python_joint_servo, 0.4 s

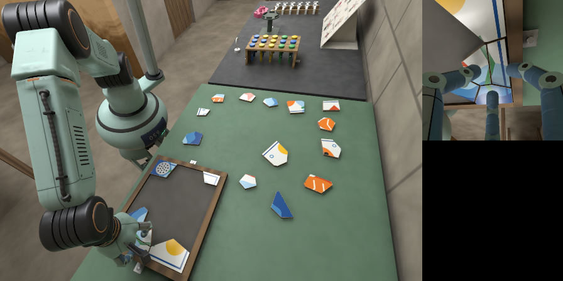R joints 40 39 83 3 60 74, 380 -359 47, -16 5 -99, -44 -90 3, 39, tips 0 -26 146, 25 14 147, -24 14 146. Torso joints 231. Base. Camera 696 -305 596, -46 46 -76, 80 58 -14
arm.servo_j([0.699, 0.679, 1.451, 0.049, 1.042, 1.297])
arm.gripper.move(0.039)
arm.move_thumb(0.000, -0.026, 0.146)
arm.move_index(0.025, 0.014, 0.147)
arm.move_middle(-0.024, 0.014, 0.146)
torso.move(0.231)
base.move(0.000, 0.000, 0.000)

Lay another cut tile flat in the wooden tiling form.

arm.servo_j([0.529, 0.659, 1.421, 0.070, 1.041, 1.560])
arm.gripper.move(0.054)
arm.move_thumb(0.000, -0.035, 0.146)
arm.move_index(0.031, 0.017, 0.147)
arm.move_middle(-0.030, 0.017, 0.147)
